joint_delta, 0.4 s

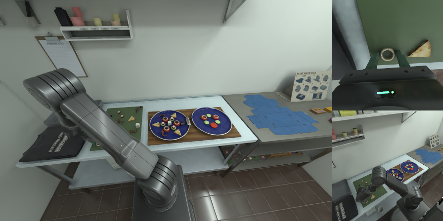R joints -58 53 84 0 43 57, 395 410 24, 0 0 -100, 1 -100 0, 51. Torso joints 520. Base. Head -7 42. Camera -86 -8 718, 74 -9 -67, -12 -99 0

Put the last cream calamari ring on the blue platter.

R501501499500501499493 B500500500 E501500
